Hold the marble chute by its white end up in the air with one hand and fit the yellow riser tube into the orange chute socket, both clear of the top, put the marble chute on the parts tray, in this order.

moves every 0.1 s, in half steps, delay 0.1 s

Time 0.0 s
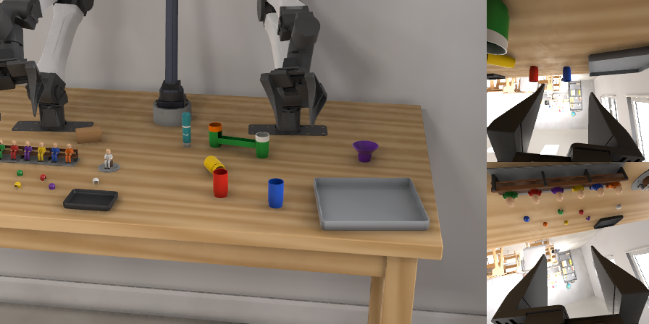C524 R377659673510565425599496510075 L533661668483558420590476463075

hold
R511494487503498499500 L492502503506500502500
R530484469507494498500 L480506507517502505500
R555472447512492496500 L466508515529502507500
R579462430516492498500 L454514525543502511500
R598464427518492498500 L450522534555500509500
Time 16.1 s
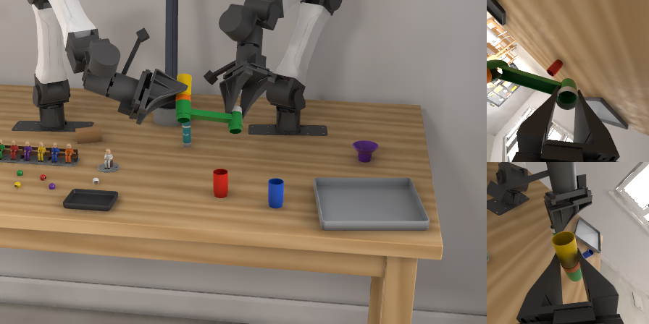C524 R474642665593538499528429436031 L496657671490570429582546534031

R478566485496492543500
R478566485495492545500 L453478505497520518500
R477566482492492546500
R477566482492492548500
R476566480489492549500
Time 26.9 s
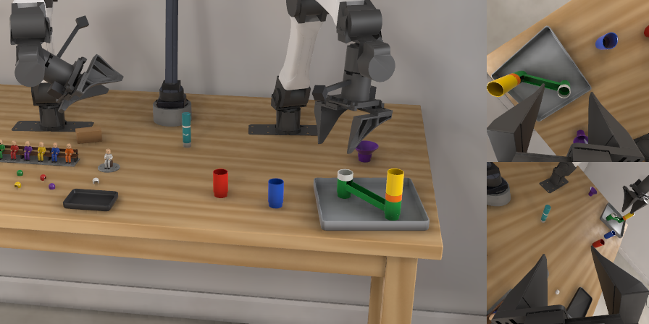C524 R434642674578561515557441442075 L550658626494598483435509576075

hold
hold
hold
hold
hold
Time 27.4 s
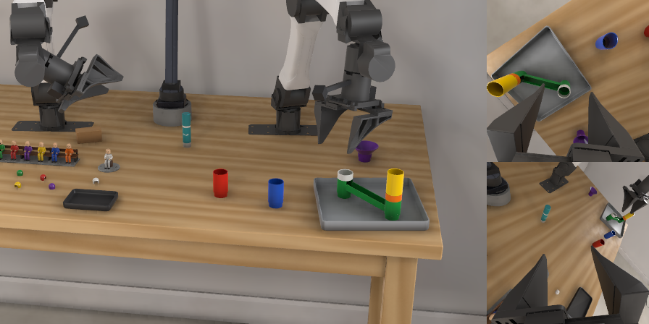C524 R434642674578561515557441442075 L550658626494598483435509576075

done
